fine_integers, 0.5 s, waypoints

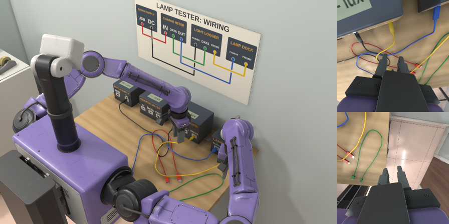R 404 -360 157, 0 0 -100, 30 -96 0, 26. L 497 -67 91, 1 -1 -100, -45 -89 0, 31. Base. Camera -326 -681 1104, 59 48 -65, 63 -78 0
40423,-35989,15679,-31032,-4706,-76,2554,49710,-6735,9110,30502,-7291,236,3055,0,0,0

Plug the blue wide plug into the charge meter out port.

40454,-36002,15666,-31039,-4706,-79,2554,41382,-4053,8333,24274,-19848,-3,3055,7,0,-6
